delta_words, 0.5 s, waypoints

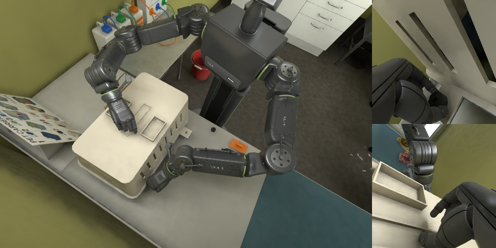R -117 605 278, 17 95 -26, 54 -31 -78, 16, tips 13 20 104, 13 61 105, 5 36 63, -8 34 56, -18 33 50. L -30 753 115, -7 100 -4, 81 8 57, 10, tips 14 -23 104, 13 -55 105, 5 -37 55, -8 -34 49, -18 -33 45. Base. Camera 903, 11 89 45, 99 -12 0

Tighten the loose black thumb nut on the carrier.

R left 1 down 12 near 1 tipaway 0 open 23t498478500i500500499m500500500r500500500l501500499 L down 1 near 1 cw 14 close 10t503471487i506532484m500499498r500499498l500499499 B500500500
